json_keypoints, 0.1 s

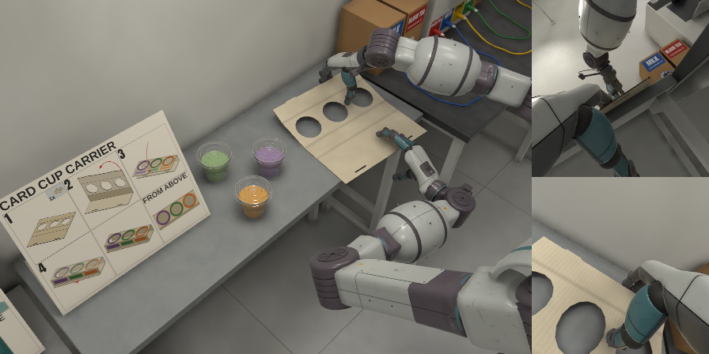R 949 -120 883, 2 0 -100, 100 4 2, 73, tips 22 13 153, 30 111 154, 6 103 155. L 705 -134 796, 84 5 -53, -53 -2 -85, 119, tips 22 14 152, 30 -137 151, 6 -138 153. Base. Camera 27 805 1982, 53 -38 -76, -58 -82 0
{"right": {"points": [946.9, -120.6, 1003.3, 902.3, -122.3, 882.5, 995.6, -118.3, 884.2], "thumb": [21.6, 13.3, 153.2], "index": [30.3, 110.7, 154.1], "middle": [6.0, 103.5, 154.6]}, "left": {"points": [604.1, -139.8, 860.2, 668.4, -135.3, 737.3, 742.5, -132.9, 854.9], "thumb": [21.5, 14.0, 151.8], "index": [30.2, -137.0, 150.6], "middle": [5.8, -137.9, 152.5]}, "base": [0.0, 0.0, 0.000]}

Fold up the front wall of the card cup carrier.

{"right": {"points": [917.9, -123.0, 997.8, 898.2, -123.4, 872.6, 978.8, -120.0, 886.7], "thumb": [21.6, 21.3, 153.2], "index": [29.3, 101.7, 155.1], "middle": [6.0, 101.1, 154.5]}, "left": {"points": [607.8, -139.3, 851.3, 667.6, -134.5, 727.4, 744.6, -133.1, 838.0], "thumb": [21.5, 13.6, 151.9], "index": [29.2, -114.1, 157.6], "middle": [6.8, -114.9, 156.5]}, "base": [-0.1, 0.0, 0.000]}
